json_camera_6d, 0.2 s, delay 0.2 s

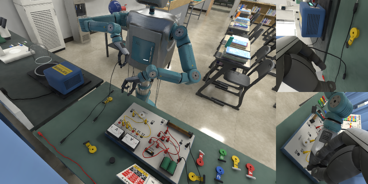R -112 -186 892, -27 85 45, 79 46 -40, 5, tips 15 36 124, 24 54 125, 7 57 125. L -82 3 886, -43 89 12, 84 45 -31, 17, tips 15 -24 124, 15 -69 126, 7 -43 74. Base. Camera 793, 8 -73 -68
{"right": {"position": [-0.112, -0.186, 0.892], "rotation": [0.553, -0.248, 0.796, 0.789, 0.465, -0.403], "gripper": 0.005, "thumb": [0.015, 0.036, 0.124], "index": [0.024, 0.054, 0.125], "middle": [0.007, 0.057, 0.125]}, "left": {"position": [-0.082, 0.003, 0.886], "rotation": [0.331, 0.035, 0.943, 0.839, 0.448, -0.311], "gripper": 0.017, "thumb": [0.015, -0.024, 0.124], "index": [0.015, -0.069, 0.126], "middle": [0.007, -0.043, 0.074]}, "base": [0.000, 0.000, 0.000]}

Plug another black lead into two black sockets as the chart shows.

{"right": {"position": [-0.095, -0.221, 0.886], "rotation": [0.538, -0.208, 0.817, 0.788, 0.469, -0.399], "gripper": 0.000, "thumb": [0.015, 0.046, 0.121], "index": [0.023, 0.050, 0.123], "middle": [0.006, 0.052, 0.123]}, "left": {"position": [-0.091, -0.005, 0.874], "rotation": [0.303, -0.041, 0.952, 0.876, 0.406, -0.261], "gripper": 0.017, "thumb": [0.015, -0.024, 0.124], "index": [0.015, -0.069, 0.126], "middle": [0.006, -0.043, 0.074]}, "base": [0.000, 0.000, 0.000]}
